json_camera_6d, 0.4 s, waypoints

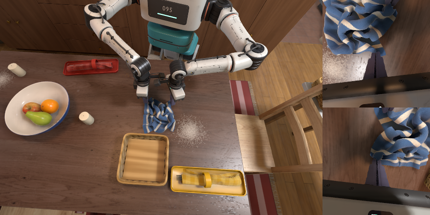R -85 -39 820, -2 47 88, -5 88 -47, 2. L 62 -27 818, -1 47 88, -30 -84 44, 2. Base. Camera 754, 2 -43 -90
{"right": {"position": [-0.085, -0.039, 0.820], "rotation": [0.998, 0.054, -0.010, -0.052, 0.880, -0.472], "gripper": 0.002}, "left": {"position": [0.062, -0.027, 0.818], "rotation": [-0.954, 0.261, -0.150, -0.301, -0.845, 0.443], "gripper": 0.002}, "base": [0.000, 0.000, 0.000]}

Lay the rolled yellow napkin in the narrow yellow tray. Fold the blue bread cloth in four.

{"right": {"position": [-0.141, -0.109, 0.740], "rotation": [0.999, 0.053, -0.011, -0.045, 0.698, -0.714], "gripper": 0.000}, "left": {"position": [0.085, -0.096, 0.739], "rotation": [-0.998, -0.058, 0.006, 0.045, -0.700, 0.713], "gripper": 0.000}, "base": [0.000, 0.000, 0.000]}
